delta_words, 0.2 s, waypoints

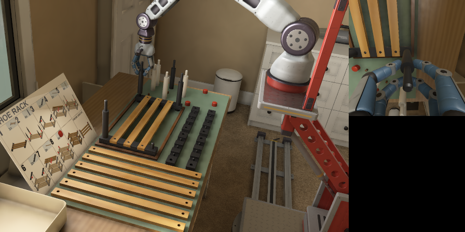R -78 685 1639, -1 100 1, -97 -1 26, 18, tips 18 -16 146, 18 18 146, -18 6 142, -18 -5 142. Base. Camera 855, 5 49 87, 99 -11 0

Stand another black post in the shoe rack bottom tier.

R down 11 tipaway 0 close 14t500518492i500474488m500487494r500514493
